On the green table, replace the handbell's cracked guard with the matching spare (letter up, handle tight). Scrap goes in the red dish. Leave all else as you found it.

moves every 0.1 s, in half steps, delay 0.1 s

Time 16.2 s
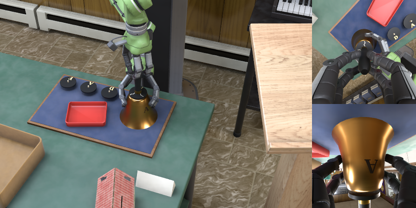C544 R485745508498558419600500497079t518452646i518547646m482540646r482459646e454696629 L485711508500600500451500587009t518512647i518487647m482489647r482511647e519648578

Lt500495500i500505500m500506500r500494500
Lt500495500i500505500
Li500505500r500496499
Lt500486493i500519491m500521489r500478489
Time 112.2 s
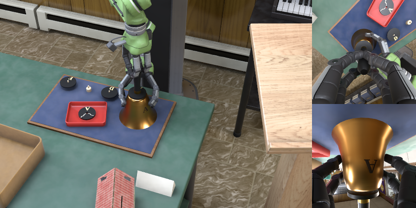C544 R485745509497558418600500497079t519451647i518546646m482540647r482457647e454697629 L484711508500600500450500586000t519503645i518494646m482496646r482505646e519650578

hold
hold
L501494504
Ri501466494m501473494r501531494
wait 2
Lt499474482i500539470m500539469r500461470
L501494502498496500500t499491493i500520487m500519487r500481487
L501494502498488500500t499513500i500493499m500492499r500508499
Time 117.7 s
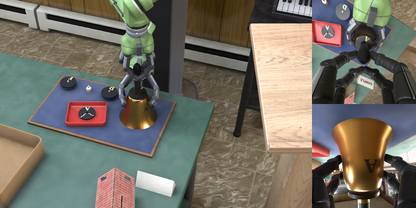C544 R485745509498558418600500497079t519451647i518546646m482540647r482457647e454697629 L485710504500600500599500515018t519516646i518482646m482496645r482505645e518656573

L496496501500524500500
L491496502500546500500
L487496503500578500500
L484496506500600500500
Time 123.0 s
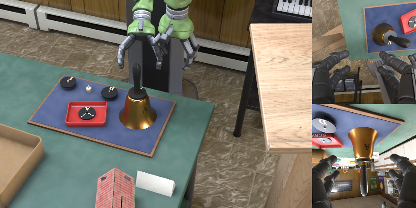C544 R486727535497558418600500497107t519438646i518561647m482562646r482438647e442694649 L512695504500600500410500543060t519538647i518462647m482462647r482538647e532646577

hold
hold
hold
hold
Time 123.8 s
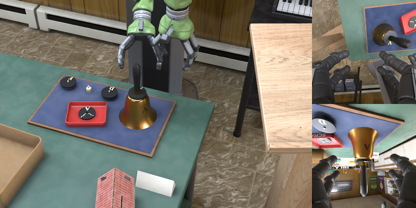C544 R486727535497558418600500497107t519438646i518561647m482562646r482438647e442694649 L513695503500600500410500543060t519538647i518462647m482462647r482538647e532646577

hold
hold
hold
hold
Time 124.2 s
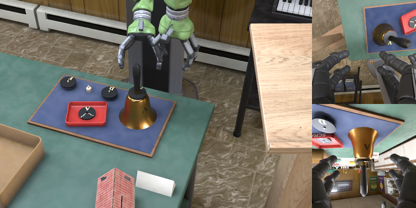C544 R486727535497558418600500497107t519438646i518561647m482562646r482438647e442694649 L513695503500600500410500543060t519538647i518462647m482462647r482538647e532646577

done
